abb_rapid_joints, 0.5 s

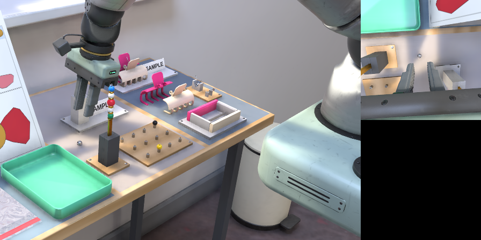R joints -60 54 -46 103 -114 -45 -114, 521 259 94, 8 14 -99, 100 1 8, 22. Torso joints 546. Camera -262 952 647, 53 -70 -48, -75 -65 11
MoveAbsJ [-59.5,54.4,-45.6,103.5,-114.2,-44.5,-113.8], vmax, fine, tool0;
g_MoveTo 22.3;
Set_torso [545.6];

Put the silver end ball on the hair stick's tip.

MoveAbsJ [-60.1,64.0,-46.0,94.6,-120.6,-48.8,-110.7], vmax, fine, tool0;
